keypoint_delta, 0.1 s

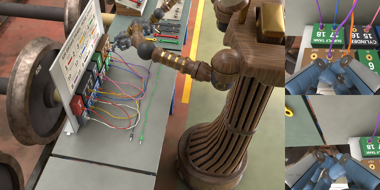R -86 1512 1880, -54 82 18, -77 -41 -49, 0, tips 0 28 134, -29 2 100, 0 27 179, -27 0 179. L -252 1471 1676, -57 82 9, 46 41 -79, 0, tips 0 -28 135, -29 -2 100, 0 -27 179, -27 0 179. Base. Camera 1705, -3 77 64, 100 4 0

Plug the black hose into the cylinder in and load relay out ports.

R504506489507499514505499518t500506487i504498514m500500500r501500500 L543483491502501483498501480t500494487i504502513m501500500r500500500 B500500500
